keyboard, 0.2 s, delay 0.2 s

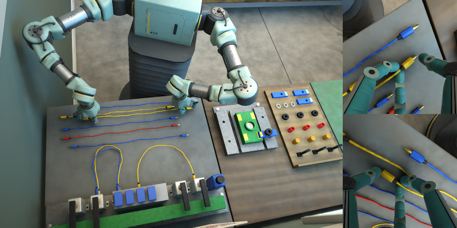R -233 1117 486, -4 100 0, 98 4 19, 28, tips 0 -47 147, 9 5 147, -9 5 147. L 219 1115 569, 31 95 5, 93 -32 16, 29, tips 0 47 147, 9 -5 147, -9 -5 147. Base. Camera 1134, 12 90 43, 99 -13 0

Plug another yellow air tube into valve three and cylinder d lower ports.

R> r1 k1 j8 x1 thumb 0 0 -1 L> x1
